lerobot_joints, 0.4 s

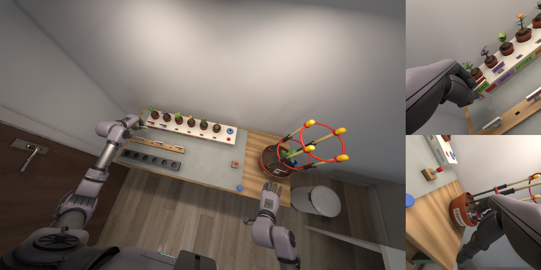R joints -43 22 133 150 47 -160, 281 -313 171, 24 -51 -83, 97 11 21, 96, tips 15 -12 123, 26 105 124, 5 106 125, -16 106 122, -40 102 103. L joints -1 37 93 40 -50 -4, 495 476 176, 8 0 -100, -99 9 -8, 0, tips 16 -40 123, 21 -54 125, 5 -51 125, -12 -42 56, -28 -40 51. Torso joints 674. Base. Camera 217 14 923, 39 9 -92, 23 -97 0
{"right_j1.pos": -42.8, "right_j2.pos": 21.7, "right_j3.pos": 133.0, "right_j4.pos": 149.9, "right_j5.pos": 47.1, "right_j6.pos": -160.2, "right_grip.pos": 100, "right_thumb_x.pos": 15.0, "right_thumb_y.pos": -12.1, "right_thumb_z.pos": 123.1, "right_index_x.pos": 25.9, "right_index_y.pos": 105.4, "right_index_z.pos": 124.4, "right_middle_x.pos": 5.0, "right_middle_y.pos": 106.3, "right_middle_z.pos": 125.3, "right_ring_x.pos": -16.1, "right_ring_y.pos": 106.2, "right_ring_z.pos": 121.7, "right_little_x.pos": -39.7, "right_little_y.pos": 102.0, "right_little_z.pos": 103.2, "left_j1.pos": -1.2, "left_j2.pos": 37.0, "left_j3.pos": 93.2, "left_j4.pos": 39.6, "left_j5.pos": -49.7, "left_j6.pos": -4.2, "left_grip.pos": 0, "left_thumb_x.pos": 15.5, "left_thumb_y.pos": -40.5, "left_thumb_z.pos": 123.2, "left_index_x.pos": 21.1, "left_index_y.pos": -54.2, "left_index_z.pos": 124.6, "left_middle_x.pos": 5.0, "left_middle_y.pos": -50.9, "left_middle_z.pos": 125.1, "left_ring_x.pos": -11.7, "left_ring_y.pos": -42.5, "left_ring_z.pos": 55.8, "left_little_x.pos": -27.6, "left_little_y.pos": -39.7, "left_little_z.pos": 50.9, "t1.pos": 674.3, "forward.pos": 0.0, "left.pos": 0.0, "turn_left.pos": 0.0}

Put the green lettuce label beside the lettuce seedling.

{"right_j1.pos": -42.8, "right_j2.pos": 21.7, "right_j3.pos": 133.0, "right_j4.pos": 150.0, "right_j5.pos": 47.1, "right_j6.pos": -160.1, "right_grip.pos": 100, "right_thumb_x.pos": 15.0, "right_thumb_y.pos": -12.0, "right_thumb_z.pos": 123.1, "right_index_x.pos": 25.9, "right_index_y.pos": 105.4, "right_index_z.pos": 124.4, "right_middle_x.pos": 5.0, "right_middle_y.pos": 106.3, "right_middle_z.pos": 125.3, "right_ring_x.pos": -16.1, "right_ring_y.pos": 106.2, "right_ring_z.pos": 121.8, "right_little_x.pos": -39.7, "right_little_y.pos": 102.0, "right_little_z.pos": 103.2, "left_j1.pos": 6.1, "left_j2.pos": 19.6, "left_j3.pos": 93.9, "left_j4.pos": 21.9, "left_j5.pos": -57.4, "left_j6.pos": -3.6, "left_grip.pos": 0, "left_thumb_x.pos": 21.5, "left_thumb_y.pos": -79.4, "left_thumb_z.pos": 98.8, "left_index_x.pos": 19.1, "left_index_y.pos": -33.2, "left_index_z.pos": 113.6, "left_middle_x.pos": 5.0, "left_middle_y.pos": -30.3, "left_middle_z.pos": 111.6, "left_ring_x.pos": -11.6, "left_ring_y.pos": -42.1, "left_ring_z.pos": 56.1, "left_little_x.pos": -27.3, "left_little_y.pos": -39.4, "left_little_z.pos": 51.6, "t1.pos": 674.3, "forward.pos": -0.1, "left.pos": -0.1, "turn_left.pos": 0.0}
